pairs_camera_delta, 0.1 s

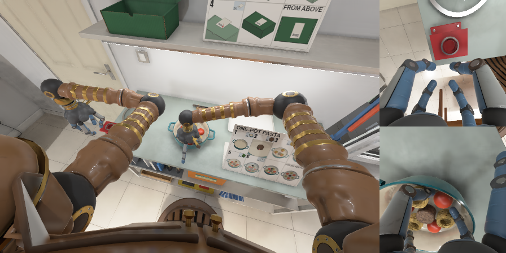R -6 100 895, 3 50 87, -97 -19 14, 59, tips 0 -39 179, 144 0 159, 0 39 179, -143 0 160. L -572 5 794, 0 58 81, 93 -29 21, 54, tips 0 37 179, 36 0 179, 0 -36 179, -36 0 179. Base. Camera 818, 0 -58 -81

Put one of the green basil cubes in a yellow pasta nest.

R: position x=+0 y=-19 z=-26 grip=+1 thumb thumb_x=+0 thumb_y=+0 thumb_z=+0 index index_x=+1 index_y=+0 index_z=-1 middle middle_x=+0 middle_y=+0 middle_z=+0 ring ring_x=-2 ring_y=+0 ring_z=-3 | L: position x=+0 y=+0 z=+0 rotation rx=+0.0 ry=-0.1 rz=+0.0 grip=+1 thumb thumb_x=+0 thumb_y=+0 thumb_z=+0 index index_x=+0 index_y=+0 index_z=+0 middle middle_x=+0 middle_y=+0 middle_z=+0 ring ring_x=+0 ring_y=+0 ring_z=+0 | base forward=+0 left=+0 turn_left=+0.0
